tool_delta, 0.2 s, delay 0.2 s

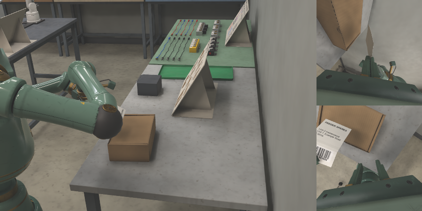R -243 629 1118, 14 99 9, 51 1 -86, 37. L -261 610 1247, 72 17 -67, 23 -97 0, 0. Base. Camera 805, -2 45 89, 100 4 0

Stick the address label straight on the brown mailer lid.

R567543524494500536500 L539486563496499503501 B500500500
